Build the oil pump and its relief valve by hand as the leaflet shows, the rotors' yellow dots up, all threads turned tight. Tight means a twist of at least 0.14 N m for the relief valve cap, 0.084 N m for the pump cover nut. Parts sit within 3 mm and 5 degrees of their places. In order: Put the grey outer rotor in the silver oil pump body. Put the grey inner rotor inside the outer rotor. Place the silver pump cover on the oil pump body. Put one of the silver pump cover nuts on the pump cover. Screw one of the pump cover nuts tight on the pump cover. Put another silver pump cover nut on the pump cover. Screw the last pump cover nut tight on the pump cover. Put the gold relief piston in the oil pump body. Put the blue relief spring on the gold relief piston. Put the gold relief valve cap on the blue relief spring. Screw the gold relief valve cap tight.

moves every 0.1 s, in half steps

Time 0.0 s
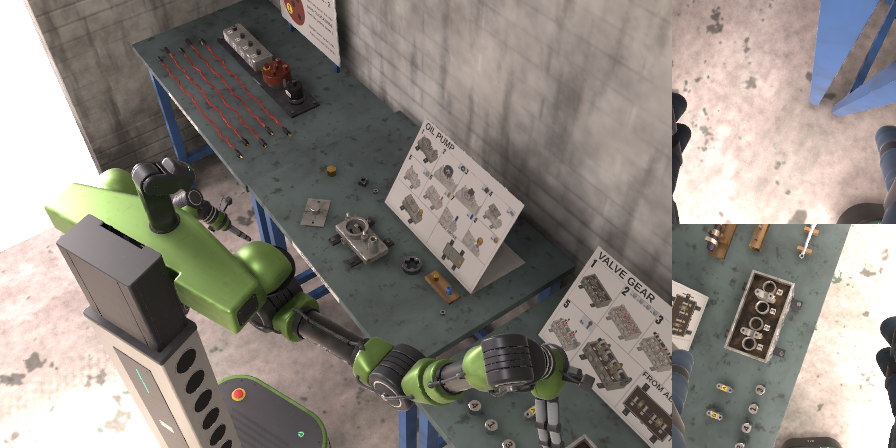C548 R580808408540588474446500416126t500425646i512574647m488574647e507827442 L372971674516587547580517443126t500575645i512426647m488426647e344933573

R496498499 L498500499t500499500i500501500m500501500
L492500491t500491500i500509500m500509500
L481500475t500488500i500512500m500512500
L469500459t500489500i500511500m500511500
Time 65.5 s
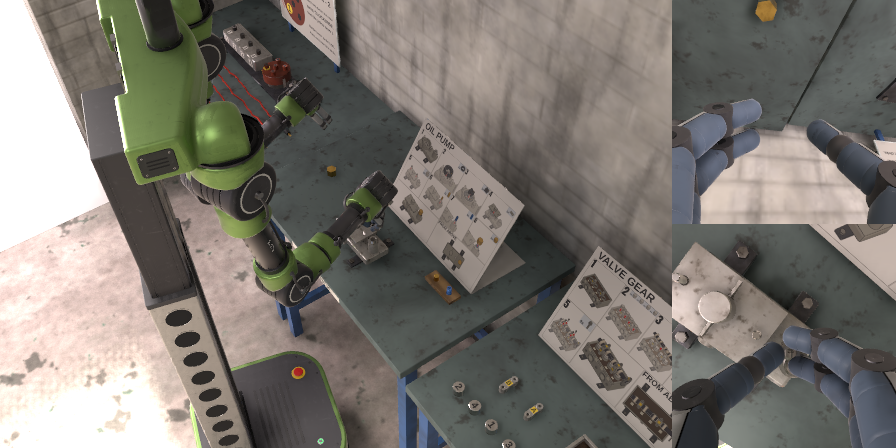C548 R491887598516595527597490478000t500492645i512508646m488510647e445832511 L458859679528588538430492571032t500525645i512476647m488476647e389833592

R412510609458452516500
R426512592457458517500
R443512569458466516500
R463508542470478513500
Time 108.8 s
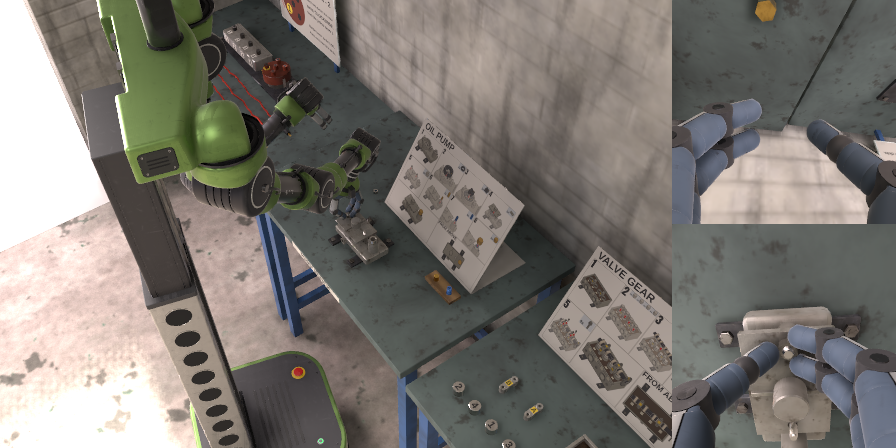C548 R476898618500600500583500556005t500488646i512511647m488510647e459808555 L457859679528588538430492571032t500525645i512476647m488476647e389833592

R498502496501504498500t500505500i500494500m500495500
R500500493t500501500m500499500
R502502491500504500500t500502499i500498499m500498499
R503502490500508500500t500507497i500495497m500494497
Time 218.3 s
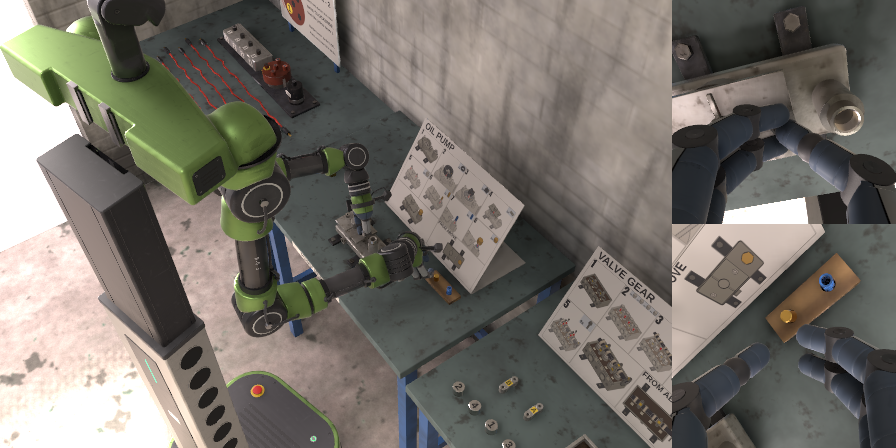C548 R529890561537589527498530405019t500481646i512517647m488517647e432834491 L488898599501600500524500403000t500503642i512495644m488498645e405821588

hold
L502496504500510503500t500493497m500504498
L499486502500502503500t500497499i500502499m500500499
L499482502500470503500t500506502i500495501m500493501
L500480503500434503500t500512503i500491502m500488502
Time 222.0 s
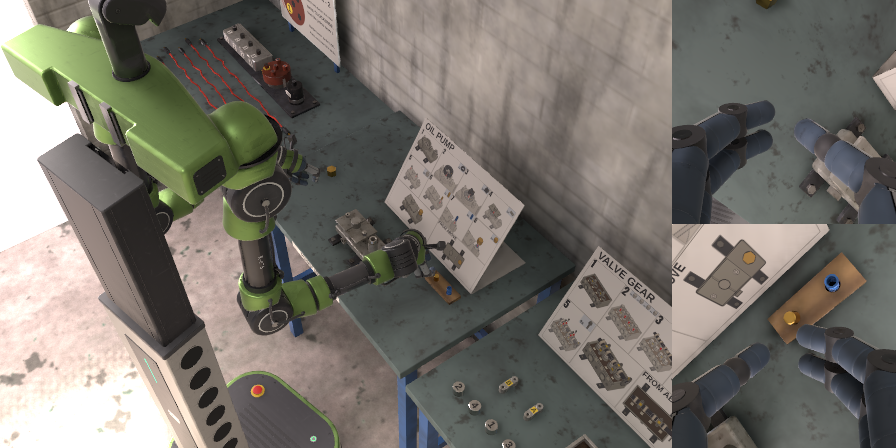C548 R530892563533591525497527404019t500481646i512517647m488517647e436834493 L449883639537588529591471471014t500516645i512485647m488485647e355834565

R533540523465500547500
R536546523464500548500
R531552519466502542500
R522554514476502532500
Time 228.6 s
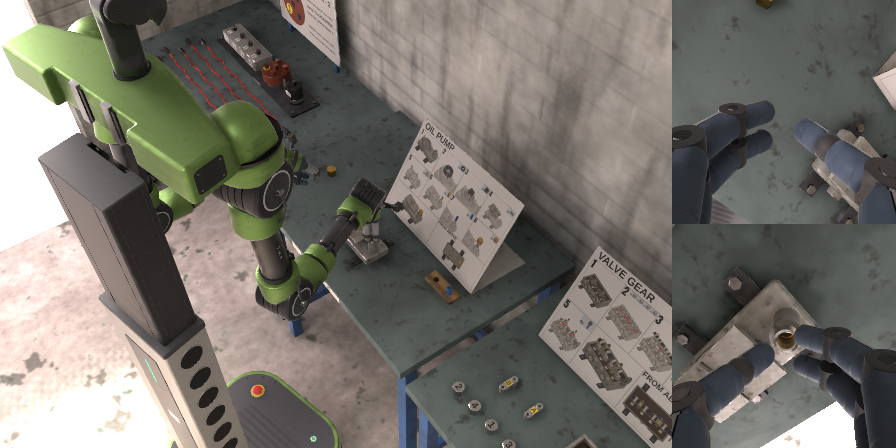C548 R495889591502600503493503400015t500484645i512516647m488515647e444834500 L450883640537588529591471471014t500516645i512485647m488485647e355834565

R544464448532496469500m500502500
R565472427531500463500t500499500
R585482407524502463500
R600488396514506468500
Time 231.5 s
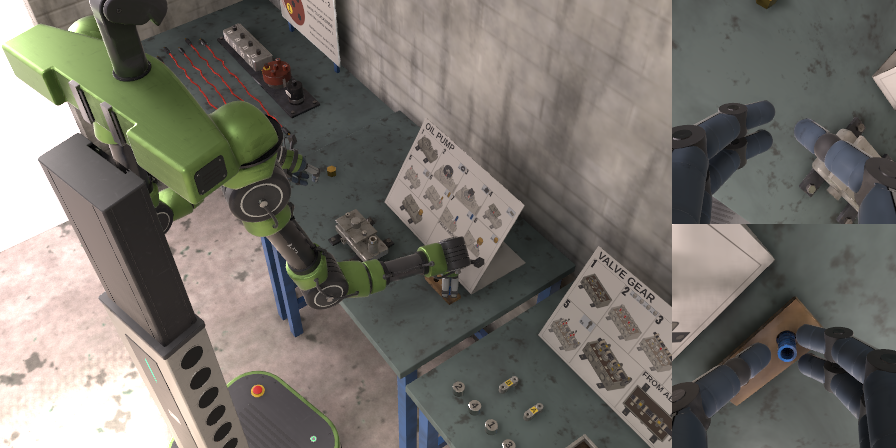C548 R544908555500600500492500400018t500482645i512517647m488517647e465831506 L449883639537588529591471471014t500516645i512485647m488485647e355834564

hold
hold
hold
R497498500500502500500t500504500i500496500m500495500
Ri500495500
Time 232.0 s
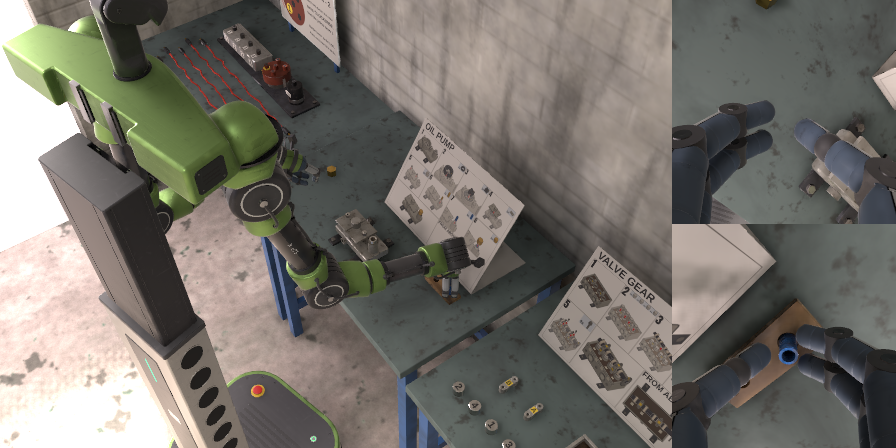C548 R544908555500600500492500400017t500483645i512517647m488516647e465831506 L450883640537588529591471471014t500516645i512485647m488485647e355834565

Rt500504500i500495500m500495500
R500498500t500504500i500495500m500494500
R500498500500498500500t500504500i500495500m500494500
Rt500504500i500495500m500494500
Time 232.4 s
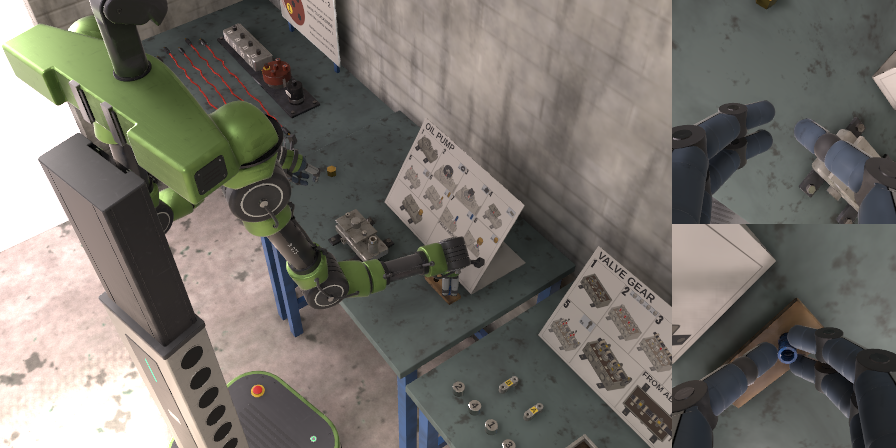C548 R544908556500600500491500400006t500488645i512511647m488510647e465831506 L450883640537588529591471471014t500516645i512485647m488485647e355834565

Rt500499500i500497500m500494500
Rt500503499i500498499m500498499
Rt500506497i500496497m500496497
Rt500510496i500494497m500496497
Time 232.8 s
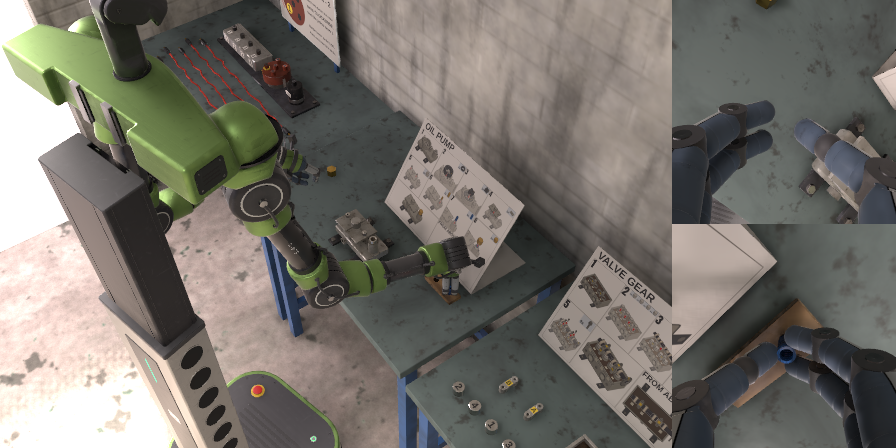C548 R544908556500600500492500400003t500488645i512509647m488507647e466831506 L450883639537588529591471471014t500516645i512485647m488485647e355834565

hold
R498496499m500495498
R498486499i500493498
R496470499i500493497
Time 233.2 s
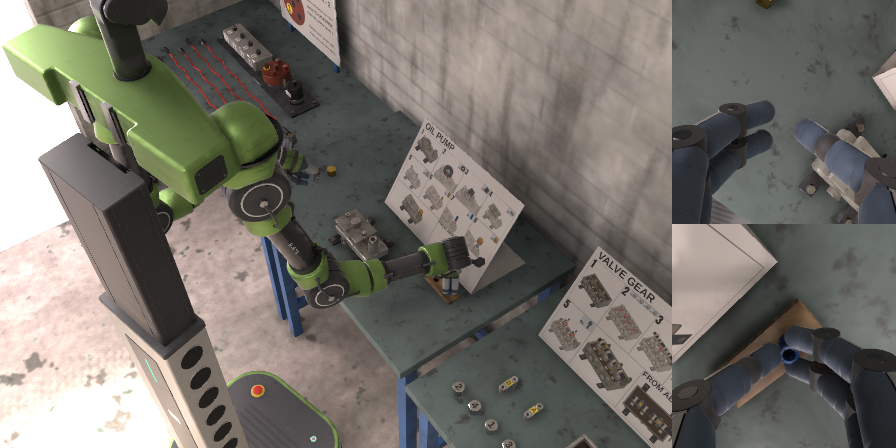C548 R545908556500600500492500400001t500490644i512509647m488507646e466831506 L450883640537588529591471471014t500516645i512485647m488485647e355834565

R493450502504502495500
R485432505508502488500
R469418515517504477500
R451412527522506469500
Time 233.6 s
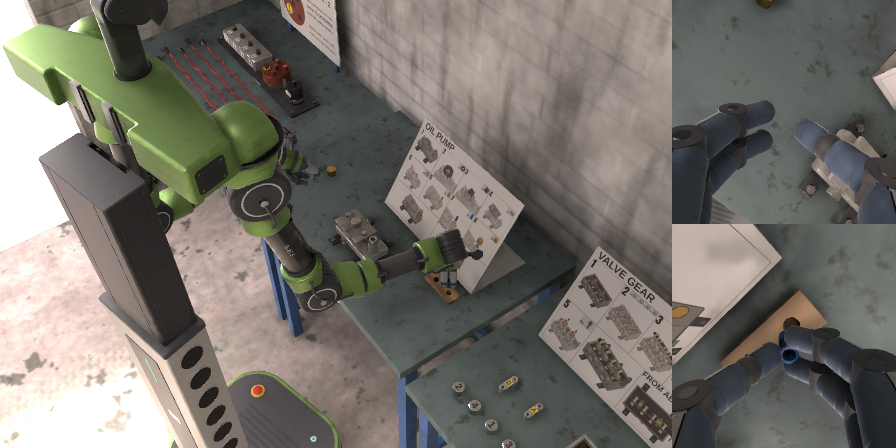C548 R543899557505600503491504400001t500490644i512509646m488507646e460832504 L450883640537588529591471471014t500516645i512485647m488485647e355834565

R427416543528504464500
R408426555533502465500
R392440565532500472500
R385454573527496481500
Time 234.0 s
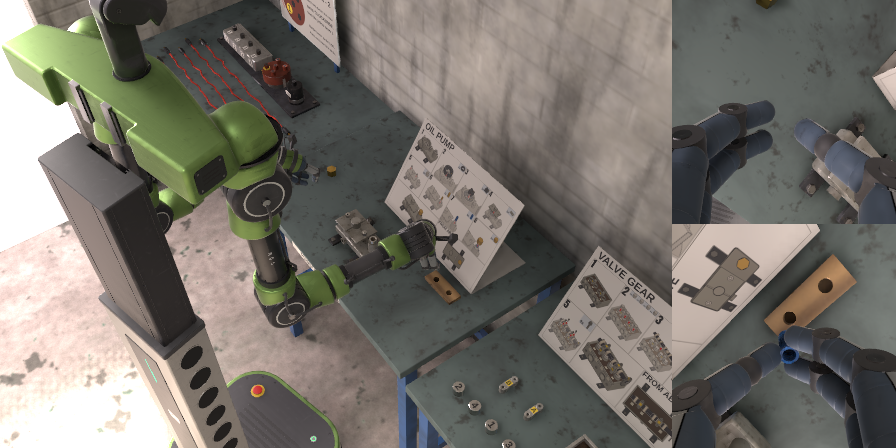C548 R531887565523596518492521402001t500490644i512509646m488507646e441834496 L449883639537588529591471471014t500516645i512485647m488485647e355834565

R383466576519494493500
R381476580512492502500
R381484580501492514500
R383492582490492521500
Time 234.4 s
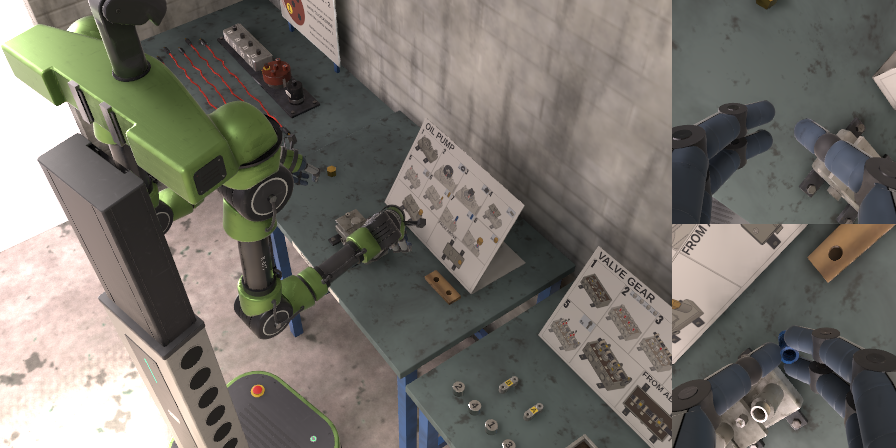C548 R515883576525593526495528404001t500490644i512509646m488507646e434834489 L449883640537588529591471471014t500516645i512485647m488485647e355834565

R390500577478494529500
R401506573467498532500
R421510559461502533500
R442512543463504528500
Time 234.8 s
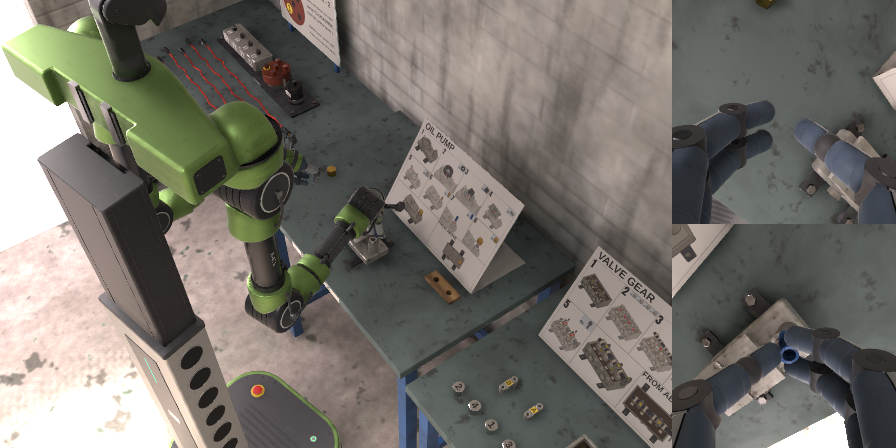C548 R497884589509599512494513401001t500490644i512509646m488507646e441834495 L450883640537588529591471471014t500516645i512485647m488485647e355834565

R465508525473504519500
R482502511485502511500
hold
R496498499
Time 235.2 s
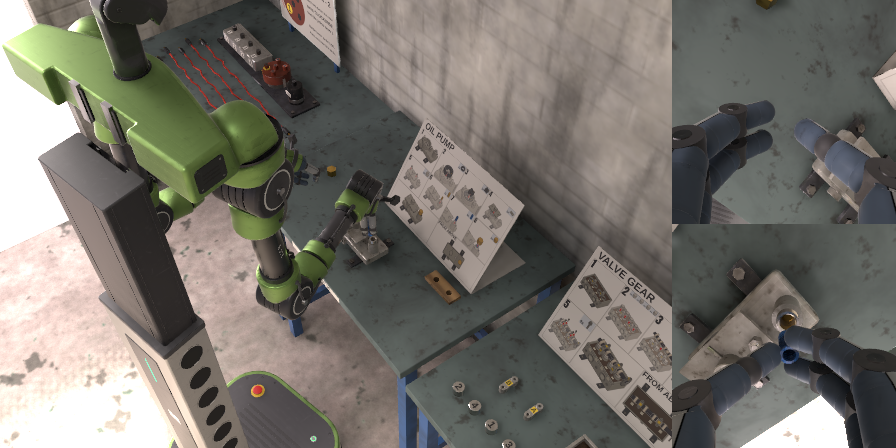C548 R493885592500600500492500400001t500490644i512509646m488507646e445834501 L450883640537588529591471471014t500516645i512485647m488485647e355834565

hold
hold
R504506498
R510512495
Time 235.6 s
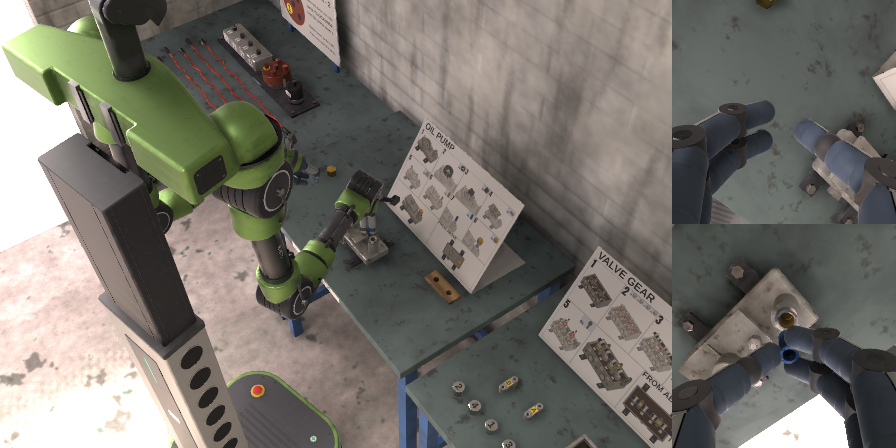C548 R492885592500600500492500400001t500490644i512509646m488507646e445834501 L449883640537588529591471471014t500516645i512485647m488485647e355834565

R510520495
R508524494
R505526497
R503528497
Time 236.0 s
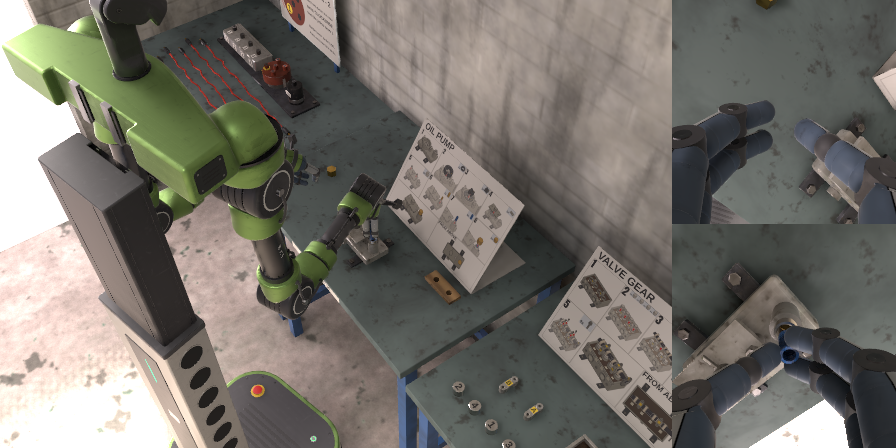C548 R494888591500600500492500400001t500490644i512509646m488507646e445834501 L449883640537588529591471471014t500516645i512485647m488485647e355834565

R500526497
R498522499
R498516499
hold
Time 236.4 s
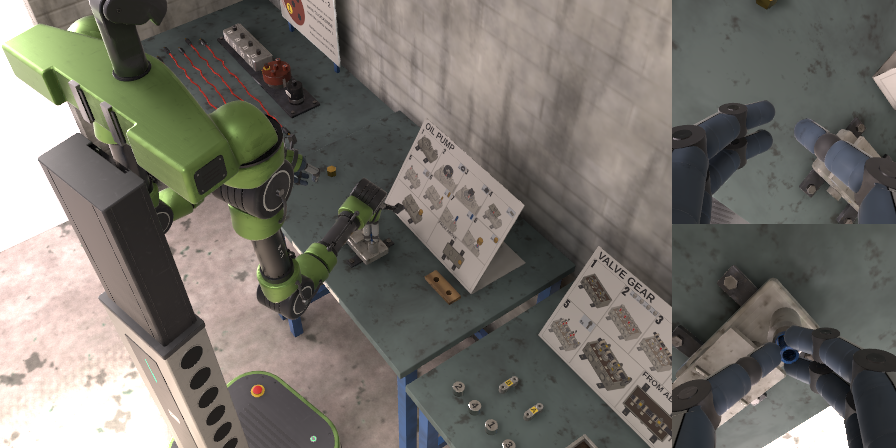C548 R494892591500600500492500400001t500490644i512509646m488507646e445834501 L449883640537588529591471471014t500516645i512485647m488485647e355834565

hold
hold
hold
R498498499500502500500t500503499i500496498m500498499 L498498499506514502500t500509500i500491500m500491500
Rt500501500i500499500m500499500 L500496500512528508500t500513500i500487500m500487500
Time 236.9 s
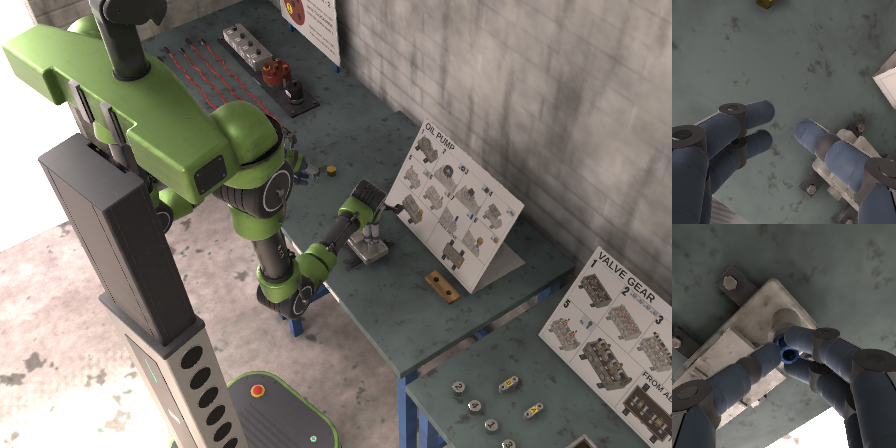C548 R494893591500600500492500400001t500490645i512509646m488507646e445834502 L449883640537588529591471471014t500516645i512485647m488485647e355834565

Rt500498500i500502500m500502500 L500496503521544513500
R498494499500498500500t500497500i500503500m500503500 L500494506525554516500t500506500
R501478496t500496500i500504500m500504500 L501494508528562519500
R505456491501494498500t500494500i500506500m500509500 L501494511530566520500
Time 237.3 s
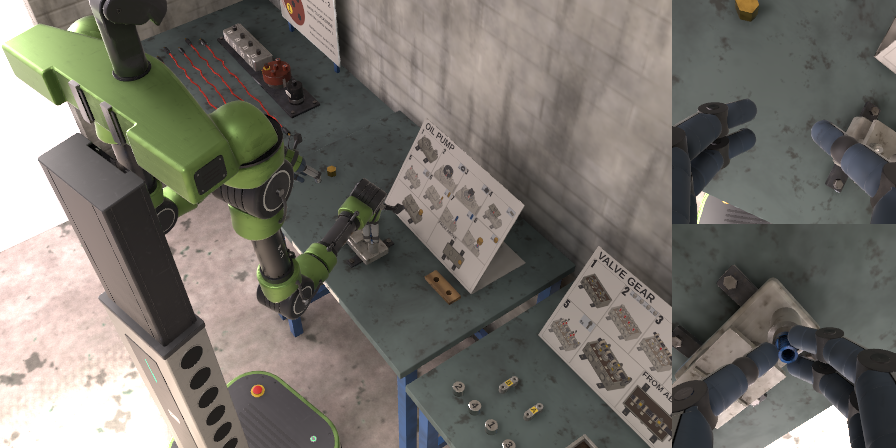C548 R494892591500600500492500400007t500487645i512512647m488509646e445834502 L450882640538587530581483444038t500528645i512473647m488473647e358834568

R514434475502488494500t500495500 L501494511530566523500
R526418454505482488500 L502496513530568523500
R544418427508478481500 L502496513530566523500
R560428402511476475500 L501496514530566523500
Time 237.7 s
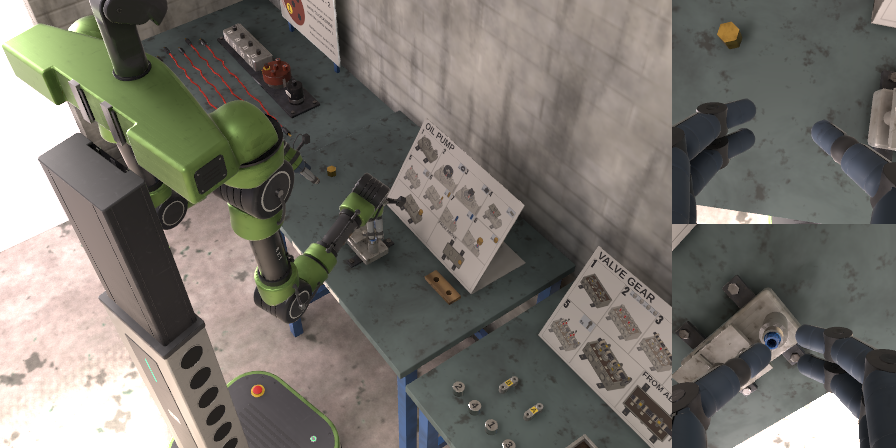C548 R498881586505600503500503400018t500482645i512517647m488517646e443834498 L450882643539587530557504418039t500528645i512472647m488472647e363834574

R573446384512476471500 L501496514530566523500
R581464372512478468500 L503496515532566524500
R585482367511482465500 L503498515532566524500
R584498364513482464500 L504498517532566524500
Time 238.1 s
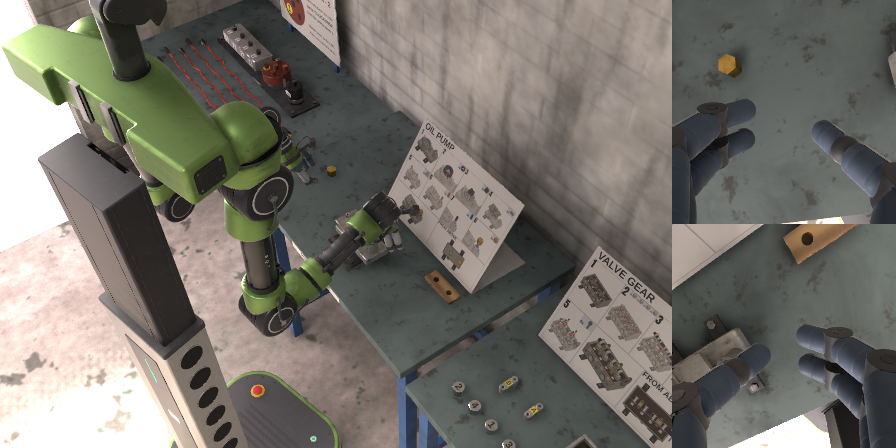C548 R511874567520597511513509401018t500482645i512517647m488517646e435834491 L451882645539587532523524406039t500528645i512472647m488472647e368834579

R583516369511482462500 L503498518530566526500
R577532376507480464500 L503498518530566526500
R566546396504480467500 L503498518530566526500
R550552417501480474500 L501500517530566526500
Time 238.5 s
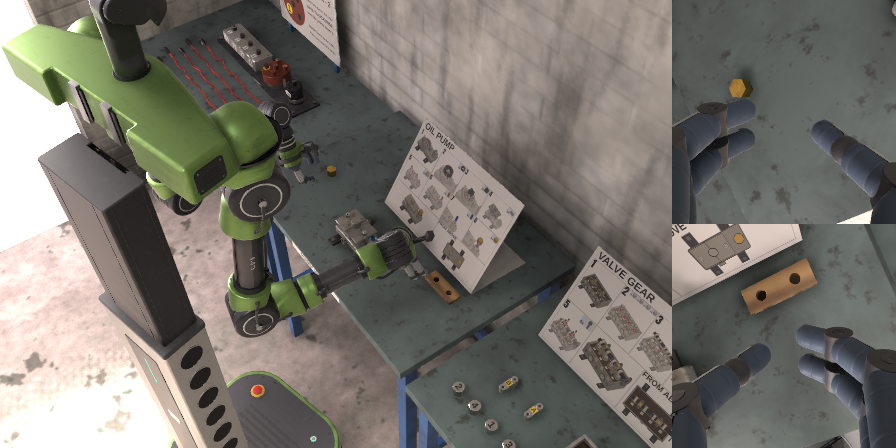C548 R523878548536591519525510404018t500482645i512517647m488517646e427833491 L451882648539586532485541410039t500528645i512472647m488472647e373833584

R533540446500486482500 L503498518530566526500
L501500517530566526500
L503498518532566524500
L501500517530566526500
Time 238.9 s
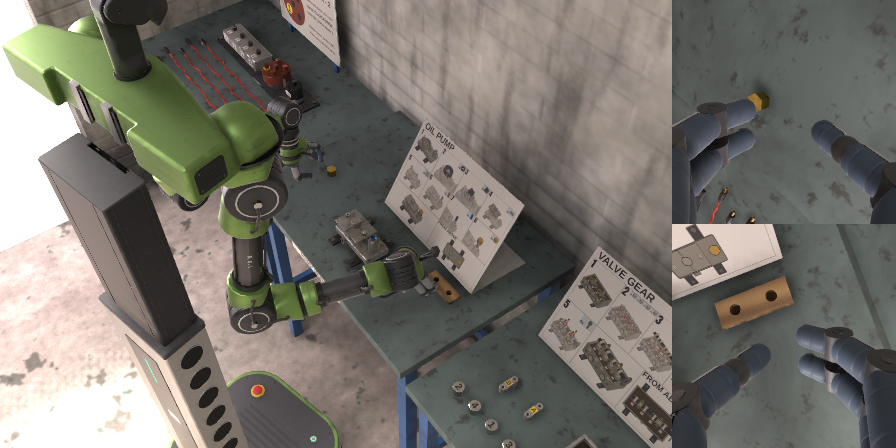C548 R528883542542588522532509405018t500482645i512517647m488517646e426833492 L452882651539586533449550430039t500528645i512472647m488472647e377832586

L503500518530566526500
L503500518530566526500
L503502518531566529500
L503502518531564529500
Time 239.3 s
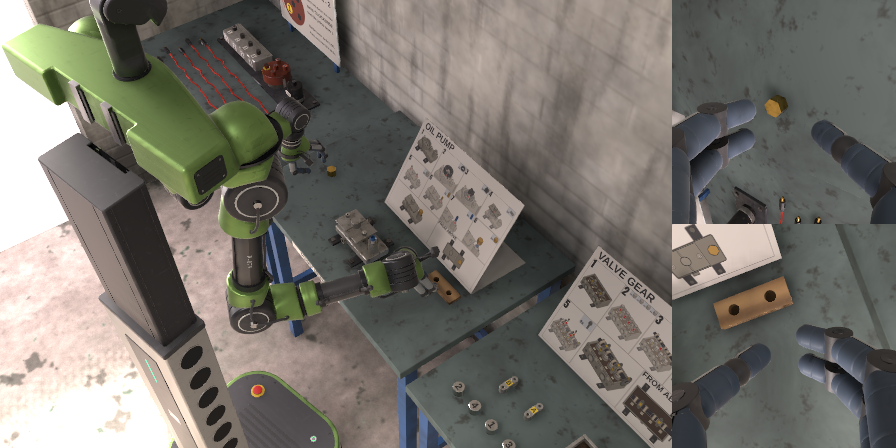C548 R528883542542588522532508405018t500482645i512517647m488517646e426833492 L453882655539586533422550462039t500528645i512472647m488472647e379831587

L503502518531564529500
L503500518529566527500
L503502518529566527500
L501502517529566527500
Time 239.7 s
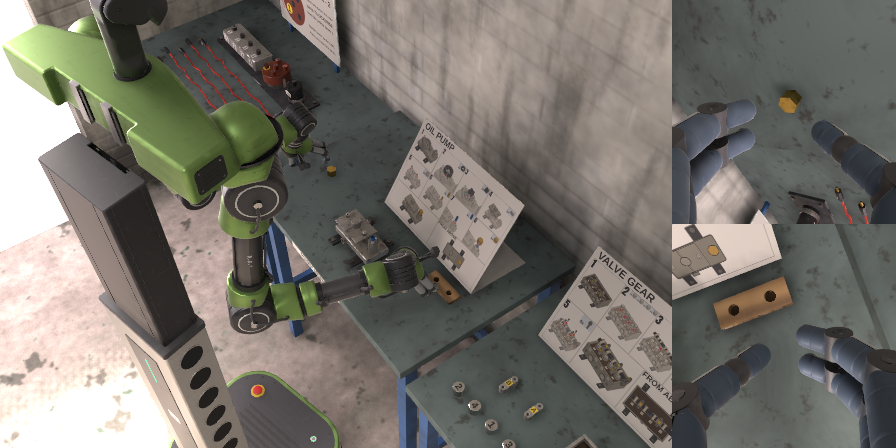C548 R528883542542588522531508405018t500482645i512517647m488517646e426833492 L453882658537587533408540500039t500528645i512472647m488472647e380831586

L500504518529566527500
L501504517529566527500
L503504518529566527500
L503504518528566529500
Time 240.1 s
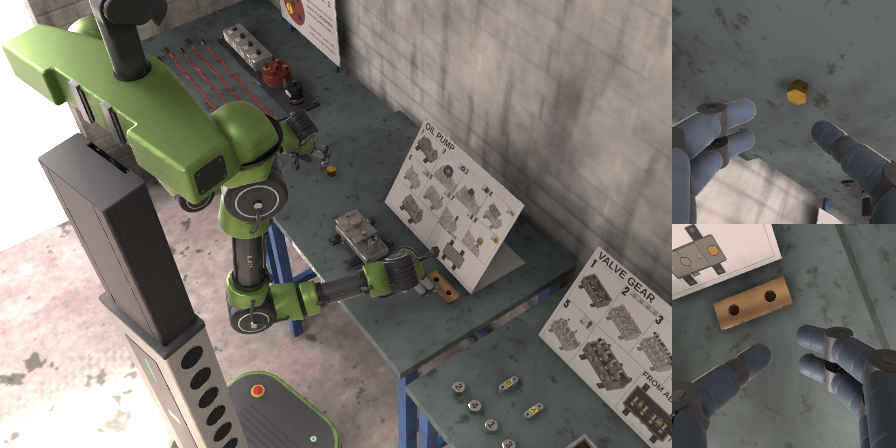C548 R528883542542588522531508405018t500482645i512517647m488517646e426833492 L454883661536587533410523538039t500528645i512472647m488472647e379831585

L502504520528566529500
L503506518528566529500
L501506517528566526500
L501508517528566526500
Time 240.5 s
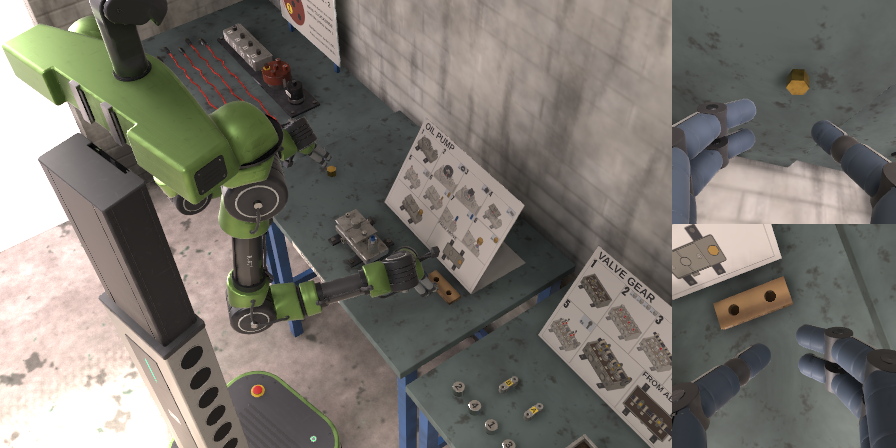C548 R528883542542588522531508405018t500482645i512517647m488517646e426833492 L455884664535588533428502569039t500528645i512472647m488472647e377832583

L501508517528566526500
L501508517528568526500
L501508517526568528500
L500510516526568528500
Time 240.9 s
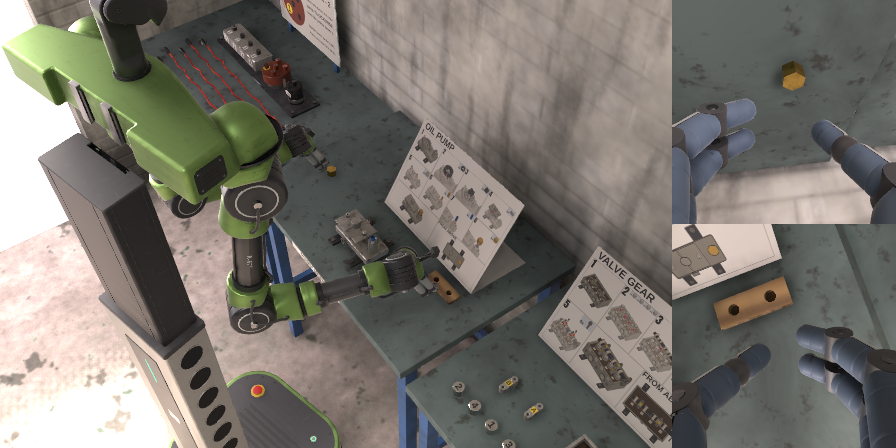C548 R528883542542588522531508405018t500482645i512517647m488517646e426833492 L455886667534588533459482589039t500528645i512472647m488472647e374833581

L500510516528566526500
L501512514528566526500
L502514513526566525500
L501514511525568526500
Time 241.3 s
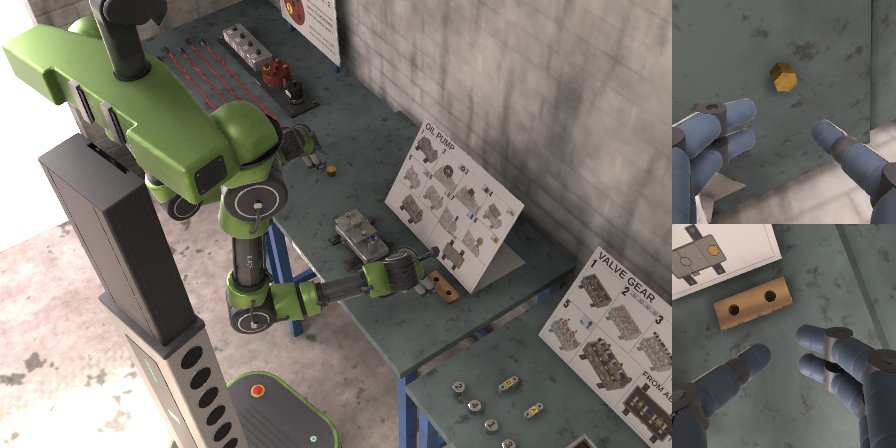C548 R528883542542588522531508405018t500482645i512517647m488517646e426833492 L456888669533588533496466594039t500528645i512472647m488472647e371833580

L501518511525568526500
L499518510523566525500
L499518507522560524500
L499516507518550518500
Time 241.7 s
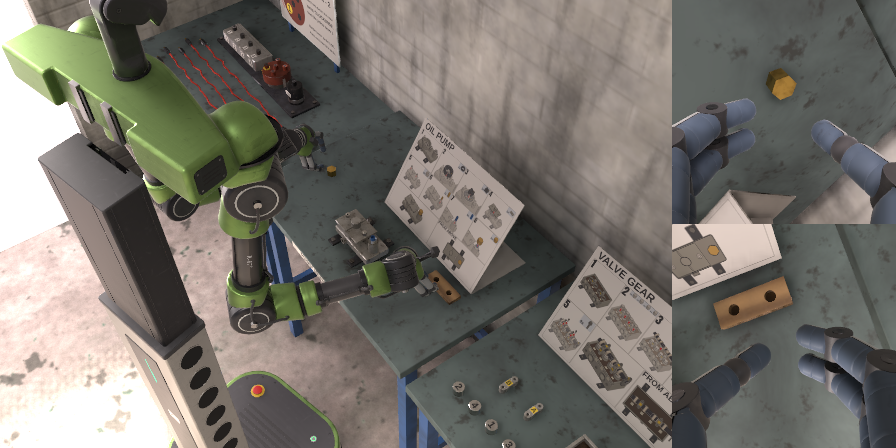C548 R528883542542588522531508405018t500482645i512517647m488517646e426833492 L456891671532589532534458584039t500528645i512472647m488472647e370833580

L499512504514534512500
hold
hold
hold
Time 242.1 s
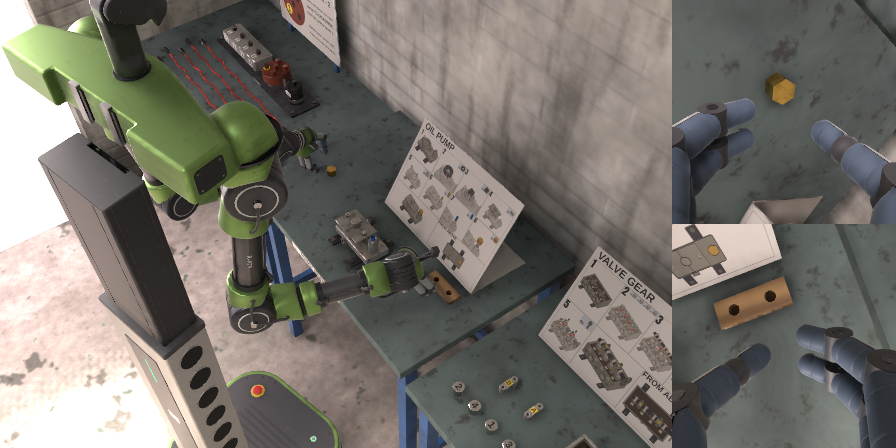C548 R528883542542588522531508405018t500482645i512517647m488517646e426833492 L456893671532589533548455575039t500528645i512472647m488472647e370833580

hold
hold
L505508507491500511500
L513520516480500520500
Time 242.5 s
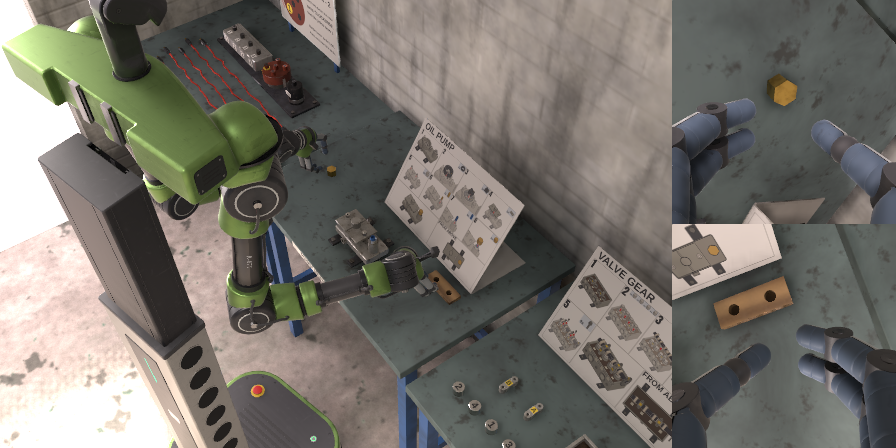C548 R528883542542588522531508405018t500482645i512517647m488517646e426833492 L456894672530590531549458576039t500528645i512472647m488472647e370833581

L523530528467500532500
L531538534459500539500
L534546534456498542500
L529552530460498537500
